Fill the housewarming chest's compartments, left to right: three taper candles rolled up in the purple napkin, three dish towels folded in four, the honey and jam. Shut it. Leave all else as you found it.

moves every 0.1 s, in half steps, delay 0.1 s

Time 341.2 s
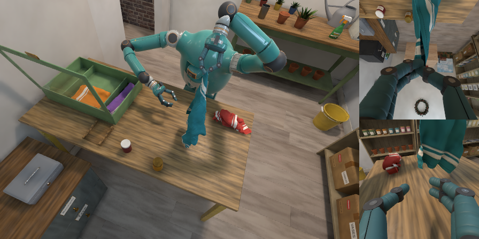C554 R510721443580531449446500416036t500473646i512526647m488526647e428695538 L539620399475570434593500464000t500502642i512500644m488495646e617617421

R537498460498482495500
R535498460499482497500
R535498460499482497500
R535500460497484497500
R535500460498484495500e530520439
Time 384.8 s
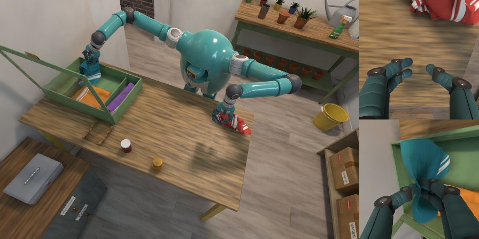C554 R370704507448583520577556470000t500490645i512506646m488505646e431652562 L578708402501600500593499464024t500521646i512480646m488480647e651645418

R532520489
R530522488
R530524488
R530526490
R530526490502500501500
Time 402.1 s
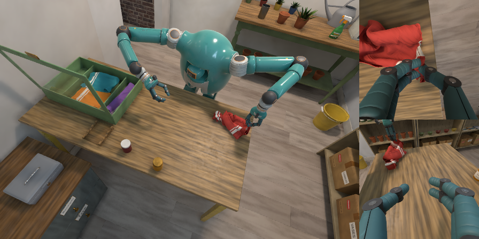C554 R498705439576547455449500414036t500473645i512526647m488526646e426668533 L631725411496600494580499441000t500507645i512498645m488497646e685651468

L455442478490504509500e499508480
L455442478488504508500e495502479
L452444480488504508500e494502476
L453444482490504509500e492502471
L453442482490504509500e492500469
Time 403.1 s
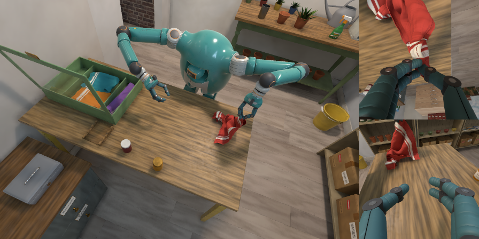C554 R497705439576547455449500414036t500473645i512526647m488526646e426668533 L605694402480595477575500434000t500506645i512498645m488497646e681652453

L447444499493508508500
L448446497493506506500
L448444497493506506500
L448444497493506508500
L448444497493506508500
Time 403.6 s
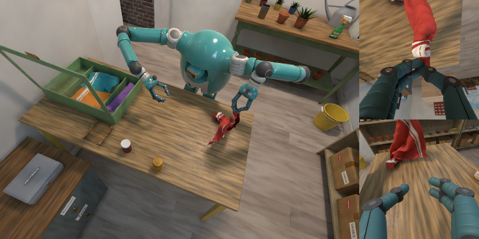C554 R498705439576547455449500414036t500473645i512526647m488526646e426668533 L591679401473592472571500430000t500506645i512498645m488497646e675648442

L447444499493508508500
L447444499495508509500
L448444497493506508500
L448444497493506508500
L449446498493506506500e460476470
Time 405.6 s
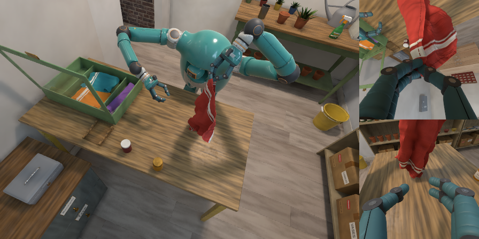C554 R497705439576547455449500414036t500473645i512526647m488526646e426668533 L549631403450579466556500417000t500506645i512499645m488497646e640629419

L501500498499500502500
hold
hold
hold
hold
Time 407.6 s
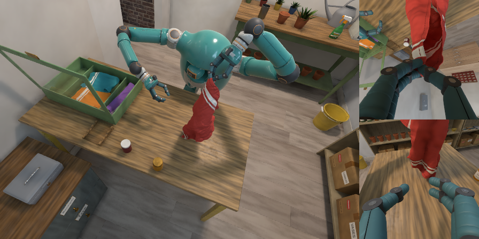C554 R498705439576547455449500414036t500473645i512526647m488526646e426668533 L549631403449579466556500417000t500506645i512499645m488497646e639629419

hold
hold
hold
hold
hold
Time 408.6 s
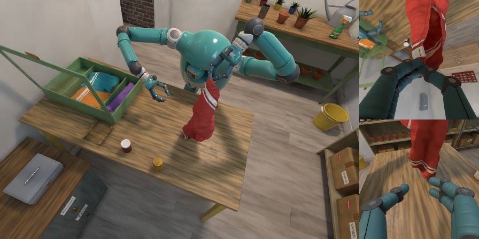C554 R498705439576547455449500414036t500473645i512526647m488526646e426668533 L549631403449579466556500417000t500506645i512499645m488497646e639629419

hold
hold
hold
hold
hold
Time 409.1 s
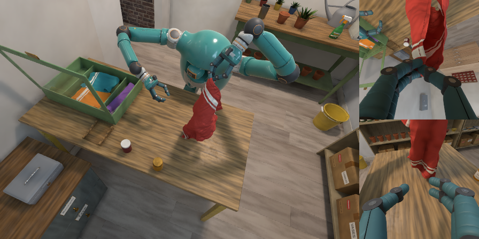C554 R498705439576547455449500414036t500473645i512526647m488526646e426668533 L549631403449579466556500417000t500506645i512499645m488497646e639629419

hold
hold
hold
hold
hold
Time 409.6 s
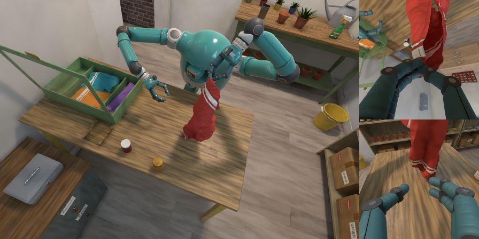C554 R498705439576547455449500414036t500473645i512526647m488526646e426668533 L549631403449579466556500417000t500506645i512499645m488497646e639629419

hold
hold
hold
hold
hold
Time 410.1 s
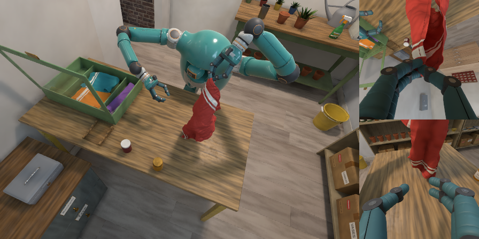C554 R498705439576547455449500414036t500473645i512526647m488526646e426668533 L549631403449579466556500417000t500506645i512499645m488497646e639629419

hold
hold
hold
hold
hold
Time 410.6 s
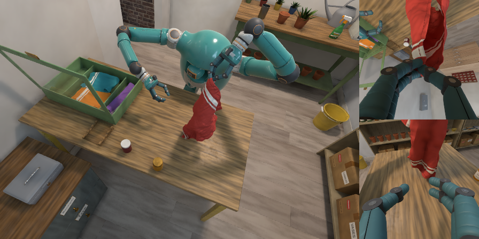C554 R498705439576547455449500414036t500473645i512526647m488526646e426668533 L549631403449579466556500417000t500506645i512499645m488497646e639629419

hold
hold
hold
hold
hold
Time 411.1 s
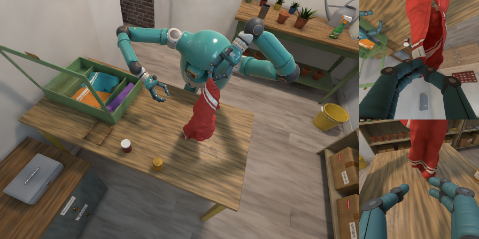C554 R498705439576547455449500414036t500473645i512526647m488526646e426668533 L549631403449579466556500417000t500506645i512499645m488497646e639629419

hold
hold
hold
hold
hold
hold
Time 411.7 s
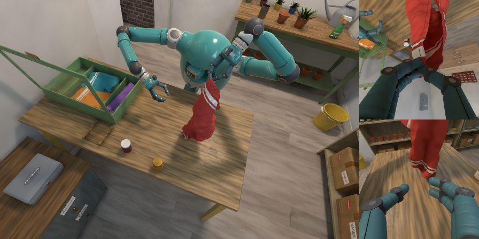C554 R498705439576547455449500414036t500473645i512526647m488526646e426668533 L549631403449579466556500417000t500506645i512499645m488497646e639629419

hold
hold
hold
hold
hold
L501500503494512493500
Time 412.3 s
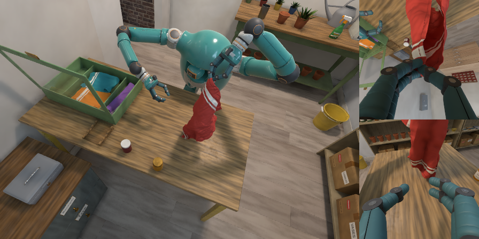C554 R498705439576547455449500414036t500473645i512526647m488526646e426668533 L549631403449579466556500417000t500506645i512499645m488497646e639629419

R498502499500498500500 L502500505487526489500
R497504497 L502500505483532487500
R495504496499498497500 L502500505483530487500
R494502498499496497500 L502500505486530486500e499496502
R496502499 L500500504486532486500
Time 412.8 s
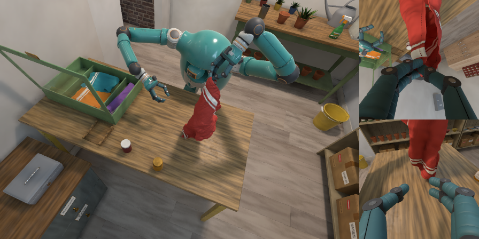C554 R497706438577546455450500414036t500473645i512526647m488526646e426669533 L550631404449580468537486408000t500506645i512499645m488497646e639629418

R499502497498498499500 L500498504483532487500
R496504499498498499500 L502500505483530487500
R496504499500496500500 L502500507483530487500
R496504499500496500500 L502500507485532488500
R497502497e501518498 L502502505486532486500
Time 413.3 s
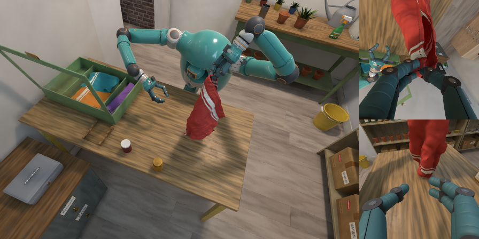C554 R496707438578545458452500412036t500473645i512526647m488526646e426671532 L550631406450582471507470405000t500505644i512500645m488497646e638629418

R494502498499498497500 L502500505486530486500
R494504498 L500500504483530487500
R496504499501496498500 L500502504483530487500
R499502497500496500500 L502500505483530487500
R497502497498498499500 L502500505485532488500
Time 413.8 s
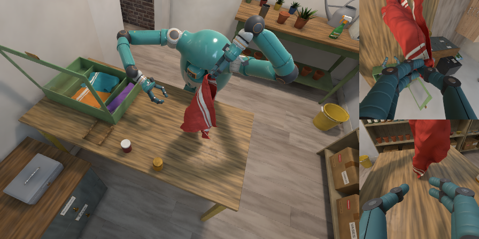C554 R495708438580544460455500411036t500473645i512526647m488526646e427674531 L550631407452584473476458412000t500505644i512501645m488497647e637629418

R497504497498498499500 L502500505485532488500
R497506497499496497500 L502500505485532490500
R498506495 L502500505486532492500
R498506495501498498500e501516492 L502500505486532492500
R498504495499498497500e502520494 L502500505486534492500e504502501
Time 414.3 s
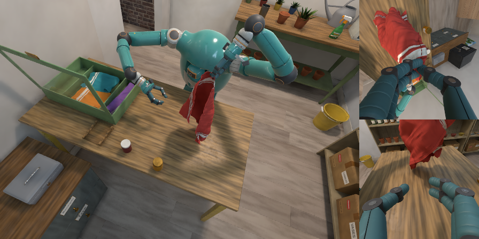C554 R494709436582543461457500410036t500473645i512526647m488526646e427676530 L551631408453585475448451430000t500505644i512499645m488497647e636630417

R498506495499498497500e502522494 L502500505484534492500
R498504495498498499500 L502498505484532492500
R499506497501496498500 L500502504486530492500
R499502497 L501500503493520497500
R499502497500500500500
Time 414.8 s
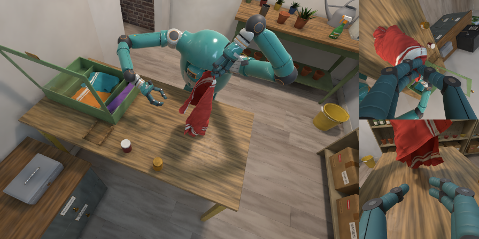C554 R494710435583541463460500409036t500473645i512526647m488526646e427681528 L552631410452585478427448457000t500505644i512498646m488497647e636630417

L500500500500500500500
hold
hold
R501502498498498499500 L501500503493514495500
R500504496499498497500 L503500503488528493500
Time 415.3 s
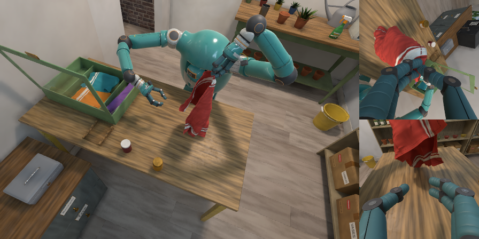C554 R494710435583541463460500409036t500473645i512526647m488526646e427681528 L551631410452585478425447459000t500505644i512498646m488497647e636630416

R498506495499498497500 L503500503486532492500
R498506495499498497500e503516493 L503500503486532492500
R498504495e504522495 L502500505484532492500i500507496
R498506495499498497500e505522493 L500502504484534492500
R498506495499496497500e505516493 L500500506486534492500
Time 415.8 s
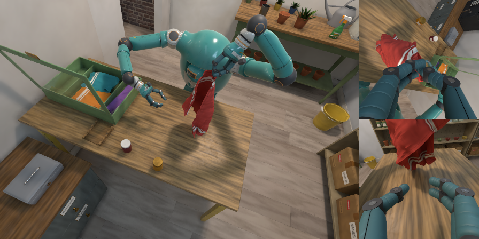C554 R493712434585539465461500408036t500473645i512526647m488526646e428685527 L552631411452586481414450488000t500503644i512504643m488496647e636631416

R498506495e503512493 L500502504486532492500
R498504495498498499500 L502500505486532492500
R498506495499498497500 L502500505484532492500
R500506496 L502498505483532494500
R501508496501498498500 L501500503483534494500
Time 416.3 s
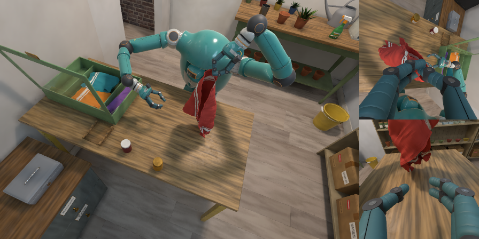C554 R493713432586537466464500407036t500473645i512526647m488526646e429688525 L553631412453587483413457522000t500503643i512504643m488496647e634632415

R502506494 L501500503485534494500
R502506494499498497500 L501500503484532496500
R500506494499498497500e507522494 L501500503484532496500e506500502
R500506496499498497500e507526494 L501500503482532495500
R501504496 L501500503482532495500
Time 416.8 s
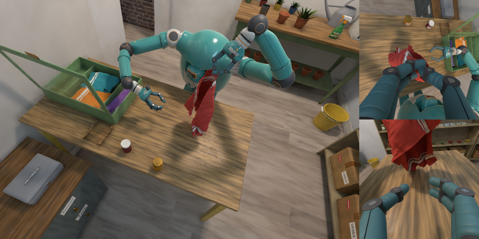C554 R493715431588536468465500406036t500473645i512526647m488526646e430691523 L553632413452586485423466554000t500503643i512504643m488496647e634633414

R502506494499498497500 L501500503483532494500
R500504494 L501498503485532494500
R500506494499498497500 L500500500484532496500
R501506496 L502500501482532495500
R501506496499498497500 L501500503483532494500
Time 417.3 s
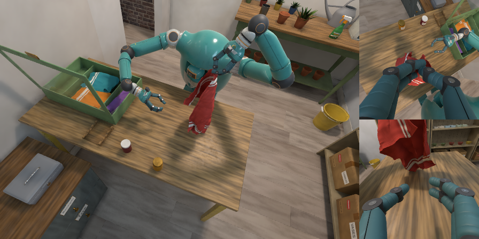C554 R493716430589534469467500406036t500473645i512526647m488526646e431695521 L553631414451586486442480579000t500503643i512504643m488496647e634634414

R500506494 L500500504483532494500
R502506494499498497500 L501500503484532496500
R502506494 L501500503484532496500
R500506496 L501500503484530496500
R501504498501500498500 L499500502491520496500
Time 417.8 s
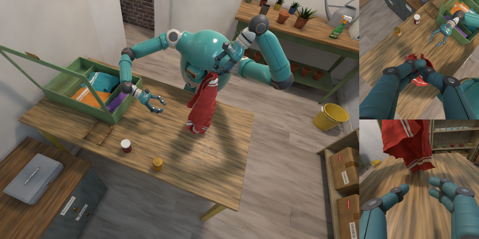C554 R494718428590531470469500405036t500473645i512526647m488526646e432697519 L553631415451586487467495594000t500503643i512504643m488496647e633635413

L500500500
hold
hold
hold
hold
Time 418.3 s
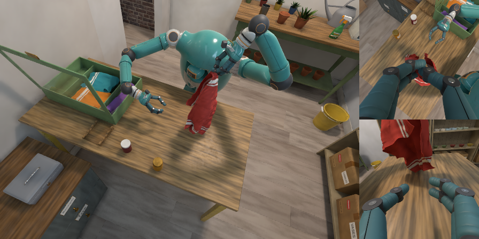C554 R494718428590531470469500405036t500473645i512526647m488526646e433697519 L553631415452587488476500597000t500503643i512504643m488496647e632635412

hold
hold
hold
hold
hold
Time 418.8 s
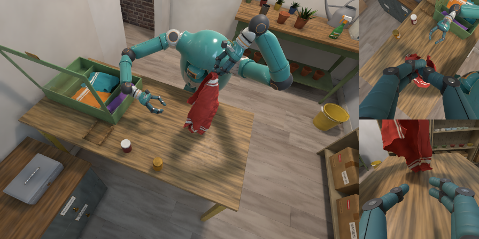C554 R494718428590531470469500405036t500473645i512526647m488526646e433697519 L553631415452587488475500597000t500503643i512504643m488496647e632635412

hold
hold
hold
hold
hold
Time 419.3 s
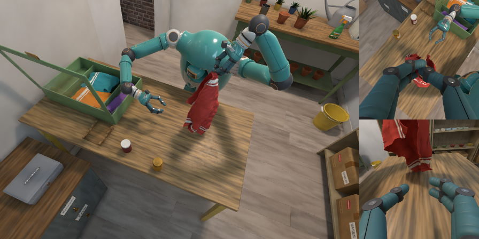C554 R494718428590531470469500405036t500473645i512526647m488526646e433697519 L553631415452587488475500597000t500503643i512504643m488496647e632635412

hold
hold
hold
hold
hold
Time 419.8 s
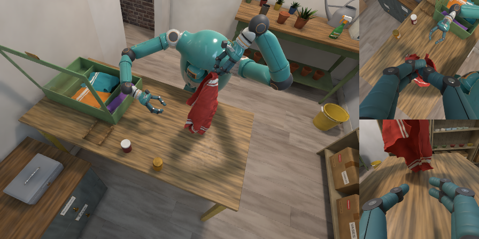C554 R494718428590531470469500405036t500473645i512526647m488526646e433697519 L553631415452587488475500597000t500503643i512504643m488496647e632635412

hold
hold
hold
hold
hold
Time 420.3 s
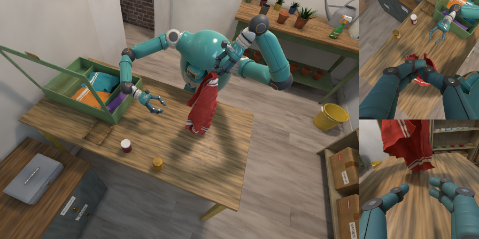C554 R494718428590531470469500405036t500473645i512526647m488526646e433697519 L553631415452587488475500597000t500503643i512504643m488496647e632635412

hold
hold
hold
hold
hold
hold
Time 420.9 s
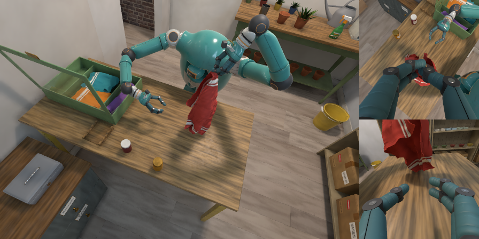C554 R494718428590531470469500405036t500473645i512526647m488526646e433697519 L553631415452587488475500597000t500503643i512504643m488496647e632635412

hold
hold
hold
hold
hold
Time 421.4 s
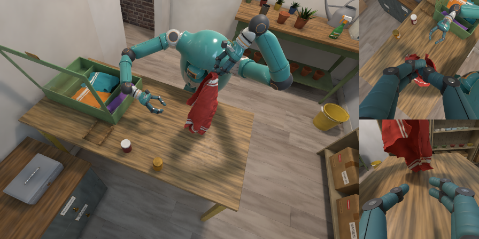C554 R494718428590531470469500405036t500473645i512526647m488526646e433697519 L553631415452587488475500597000t500503643i512504643m488496647e632635412

hold
hold
hold
hold
hold
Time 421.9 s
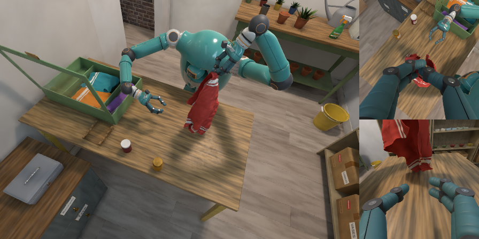C554 R494718428590531470469500405036t500473645i512526647m488526646e433697519 L553631415452587488475500597000t500503643i512504643m488496647e632635412

hold
hold
hold
R501502498500498500500 L500500496494510500500
R503504497 L498500493488520498500
R506506496498496499500 L499500491488524498500e502500501
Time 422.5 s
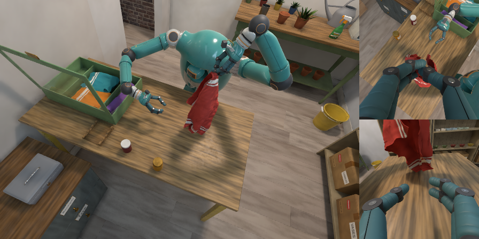C554 R494718428591531471470500405036t500473645i512526647m488526646e433698519 L553631414451586488480503598000t500503643i512504643m488496647e632635412

R504506495 L499500491488524498500e509494505
R506504496501498498500 L499498491488522498500e510490508
R505504498501498498500 L499498491488522498500
R505506498499496497500 L499500491488522498500
R503504497 L499500491486524497500
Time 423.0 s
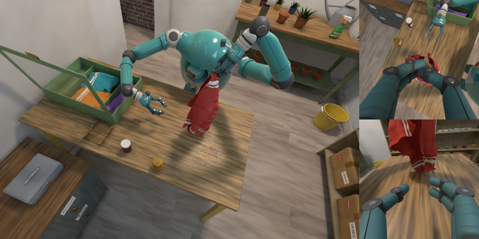C554 R495720427592529473472500404036t500473645i512526647m488526646e434699516 L553631412451586489502514599000t500503643i512504643m488496647e633635413

R506504496500498500500 L499500491486524497500
R505506498501498498500 L499500491488522498500
R505506498499496497500 L499500491488522498500
R503506497e507514492 L499500491488524498500
R504504495500498500500e509518493 L499498491488524498500
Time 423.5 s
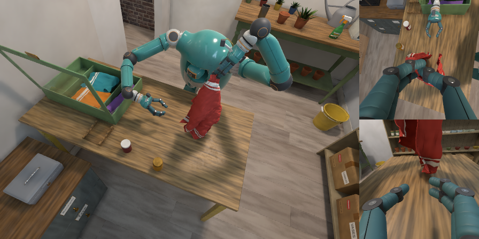C554 R497721426593528476475500403036t500473645i512526647m488526646e436701514 L553631409451586489523525594000t500503643i512504643m488496647e632636412

R506506496501498498500e510518491 L499500491488522498500
R505504498499496497500e507512492 L499500491488522498500
R505504498e507508492 L499500491488524498500e505496504
R506504496500498500500 L499498491488524498500e510490508
R505504498501498498500 L499498491485522499500e507494505
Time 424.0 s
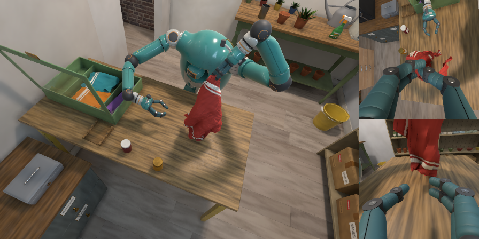C554 R498722425594527478477500403036t500473645i512526647m488526646e438705512 L552631407451586491543534584000t500503643i512504643m488496647e631637411

R505506498501496498500 L499500491488522498500
R504504495 L497500490488522498500
R504504495498498499500 L497500490488524498500
R505506498499498497500 L499500491488524498500
R505506498499496497500 L499498491488522498500
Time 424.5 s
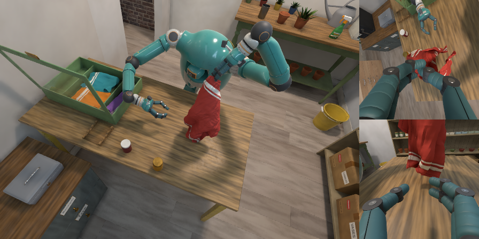C554 R499723424595525480480500402036t500473645i512526647m488526646e439705510 L552631405450586492561541568000t500503643i512504643m488496647e631636411

R505504498 L498500493488520498500
R503502497 L500500496492514499500
hold
hold
hold
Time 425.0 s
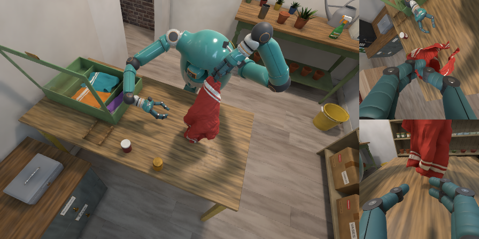C554 R500724424595524482481500402036t500473645i512526647m488526646e441707509 L552631403450586492569545557000t500503643i512504643m488496647e630637411

hold
hold
hold
hold
hold
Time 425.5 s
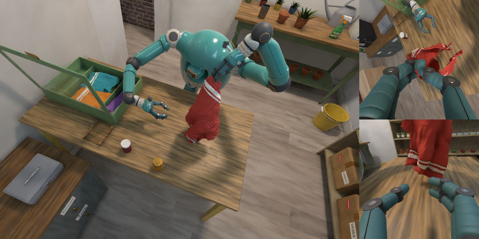C554 R500724424595524482481500402036t500473645i512526647m488526646e441707509 L552631403450586492569545557000t500503643i512504643m488496647e630637411

hold
hold
hold
hold
hold
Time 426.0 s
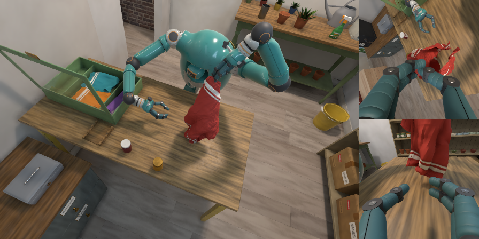C554 R500724424595524482481500402036t500473645i512526647m488526646e440707509 L552631403450586492569545557000t500503643i512504643m488496647e630637411

hold
hold
hold
hold
hold
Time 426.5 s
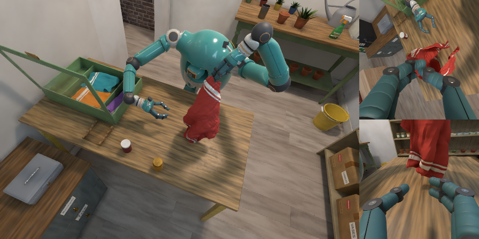C554 R500724424595524482481500402036t500473645i512526647m488526646e440707509 L552631403450586492569545557000t500503643i512504643m488496647e630637411

hold
hold
hold
hold
hold
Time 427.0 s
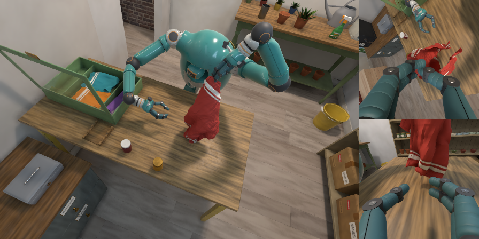C554 R500724424595524482481500402036t500473645i512526647m488526646e440707509 L552631403450586492569545557000t500503643i512504643m488496647e630637411

hold
hold
hold
hold
hold
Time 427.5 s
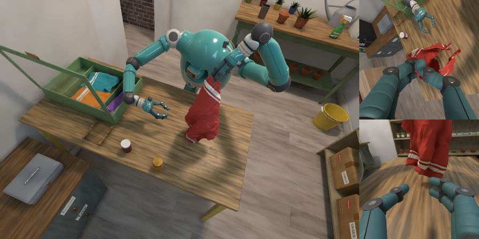C554 R500724424595524482481500402036t500473645i512526647m488526646e440707509 L552631403450586492569545557000t500503643i512504643m488496647e630637411

hold
hold
hold
hold
hold
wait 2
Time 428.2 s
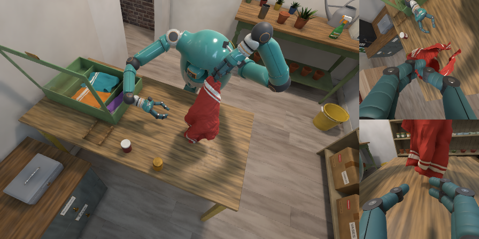C554 R500724424595524482481500402036t500473645i512526647m488526646e441707509 L552631403450586492569545557000t500503643i512504643m488496647e630637411

hold
hold
hold
hold
hold
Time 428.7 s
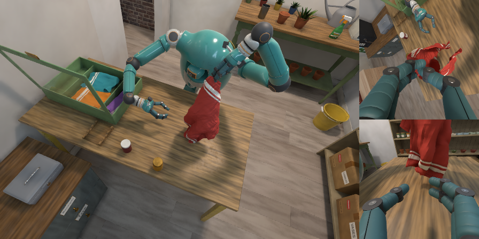C554 R500724424595524482481500402036t500473645i512526647m488526646e440707509 L552631403450586492569545557000t500503643i512504643m488496647e630637411

hold
hold
hold
hold
hold
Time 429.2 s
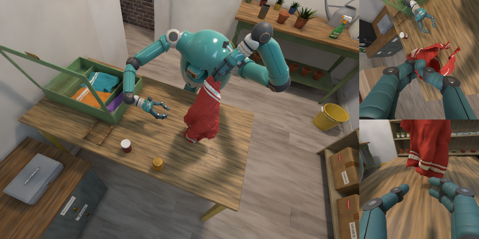C554 R500724424595524482481500402036t500473645i512526647m488526646e440707509 L552631403450586492569545557000t500503643i512504643m488496647e630637411

hold
hold
hold
hold
hold
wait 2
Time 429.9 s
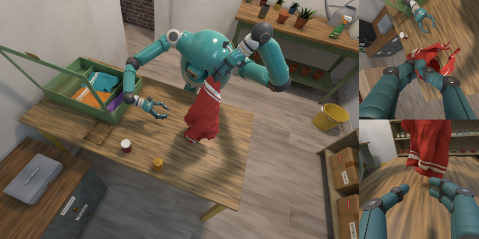C554 R500724424595524482481500402036t500473645i512526647m488526646e440707509 L552631403450586492569545557000t500503643i512504643m488496647e630637411

hold
hold
hold
hold
hold
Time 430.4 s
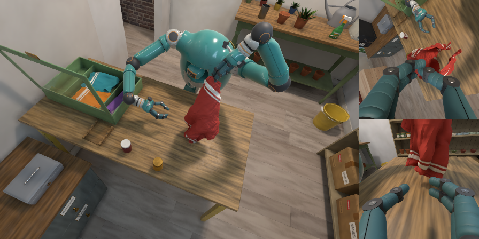C554 R500724424595524482481500402036t500473645i512526647m488526646e440707509 L552631403450586492569545557000t500503643i512504643m488496647e630637411

hold
hold
hold
hold
hold
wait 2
